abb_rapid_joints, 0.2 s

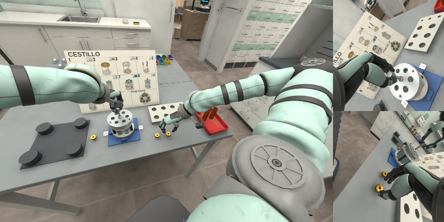R joints 89 106 -108 134 106 -26 -16, 361 -287 42, 0 0 -100, 57 82 0, 29, tips 13 19 105, 20 60 105, 6 60 105. L joints 120 28 -98 91 95 -50 70, 502 -123 149, 0 0 -100, -75 66 0, 12, tips 13 -26 104, 21 -49 106, 5 -50 106. Torso joints 220. Base. Camera 140 -54 495, 52 -47 -71, -60 -80 9
T_ROB_R: MoveAbsJ [89.1,106.0,-107.6,133.6,105.7,-26.3,-15.9], vmax, fine, tool0;
T_ROB_R: g_MoveTo 28.8;
T_ROB_R: Set_thumb [13.1,18.5,105.0];
T_ROB_R: Set_index [19.9,59.8,105.5];
T_ROB_R: Set_middle [5.7,60.1,105.1];
T_ROB_L: MoveAbsJ [120.1,28.1,-98.3,90.5,95.1,-50.2,69.8], vmax, fine, tool0;
T_ROB_L: g_MoveTo 11.5;
T_ROB_L: Set_thumb [13.1,-25.7,104.3];
T_ROB_L: Set_index [20.6,-49.1,105.6];
T_ROB_L: Set_middle [5.3,-50.5,105.6];
Set_torso [220.2];
Set_base [0.0,0.0,0.0];

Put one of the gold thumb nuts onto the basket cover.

T_ROB_R: MoveAbsJ [87.0,104.2,-108.5,132.8,101.6,-23.2,-15.1], vmax, fine, tool0;
T_ROB_R: g_MoveTo 27.9;
T_ROB_R: Set_thumb [13.1,18.9,105.0];
T_ROB_R: Set_index [19.9,59.4,105.5];
T_ROB_R: Set_middle [5.7,59.4,105.1];
T_ROB_L: MoveAbsJ [120.2,28.2,-98.2,90.4,95.4,-50.3,69.5], vmax, fine, tool0;
T_ROB_L: g_MoveTo 13.1;
T_ROB_L: Set_thumb [13.2,-25.2,104.0];
T_ROB_L: Set_index [20.4,-49.9,105.4];
T_ROB_L: Set_middle [5.2,-51.4,105.3];
